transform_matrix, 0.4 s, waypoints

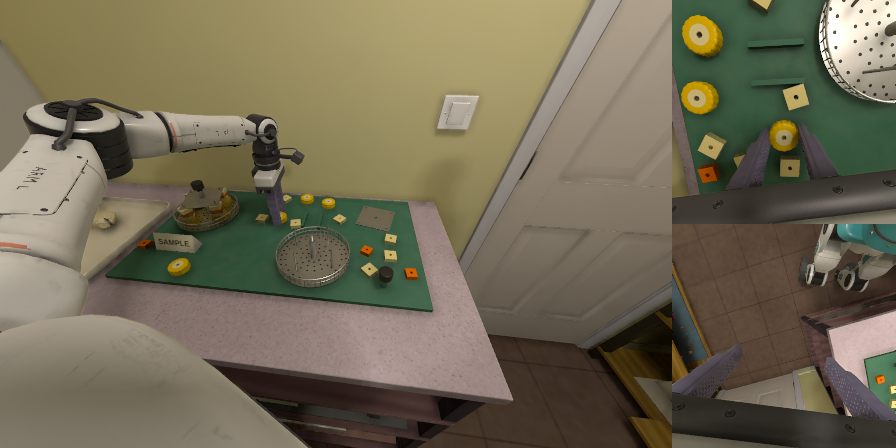R 400 -300 262, 0 0 -100, 0 100 0, 128. L 523 484 13, 1 0 -100, -86 -50 0, 43. Base. Head 32 39. Camera 143 45 432, 66 41 -63, 52 -85 0
right matrix: -1.000 -0.001 -0.002 0.400 -0.001 1.000 -0.002 -0.300 0.002 -0.002 -1.000 0.262; gripper: 0.128
left matrix: 0.504 -0.864 0.005 0.523 -0.864 -0.504 -0.003 0.484 0.005 -0.003 -1.000 0.013; gripper: 0.043
base: 0.000 0.000 0.000
head: 0.550 0.682

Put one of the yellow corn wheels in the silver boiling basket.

left matrix: 0.361 -0.932 -0.002 0.507 -0.932 -0.361 -0.005 0.453 0.004 0.004 -1.000 0.069; gripper: 0.037
